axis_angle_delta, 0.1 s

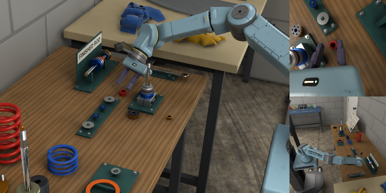R 717 -146 43, 30 68 -67, 91 -41 0, 37. Camera 197 1211 860, 26 -82 -51, -94 -33 6

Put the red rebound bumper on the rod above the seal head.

position: -0.2 0.2 -1.8; rotation: -0.43 -0.07 -0.90 0.1
